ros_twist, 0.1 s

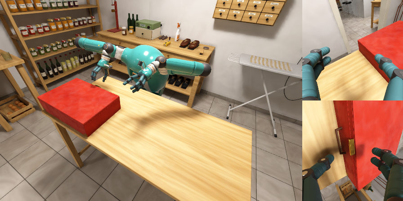R 474 -120 158, 54 -5 -84, 84 -2 54, 80, tips 0 -49 145, 12 48 146, -12 47 147. L 562 231 278, 86 -35 -38, -46 -86 -23, 96, tips 0 57 145, 12 -56 147, -12 -56 147. Base. Camera 1081 647 714, -69 -36 -63, -50 86 5

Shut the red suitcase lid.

right_twist: {linear: {x: 0.001, y: -0.007, z: 0.058}, angular: {x: -0.01, y: 0.13, z: 0.00}}
right_gripper: {position: 0.081}
right_thumb: {thumb_x: 0.000, thumb_y: 0.000, thumb_z: 0.000}
right_index: {index_x: 0.000, index_y: 0.000, index_z: 0.000}
right_middle: {middle_x: 0.000, middle_y: 0.000, middle_z: 0.000}
left_twist: {linear: {x: 0.000, y: 0.000, z: 0.000}, angular: {x: 0.00, y: 0.00, z: 0.00}}
left_gripper: {position: 0.096}
left_thumb: {thumb_x: 0.000, thumb_y: 0.000, thumb_z: 0.000}
left_index: {index_x: 0.000, index_y: 0.000, index_z: 0.000}
left_middle: {middle_x: 0.000, middle_y: 0.000, middle_z: 0.000}
cmd_vel: {linear: {x: 0.000, y: 0.000}, angular: {z: 0.00}}
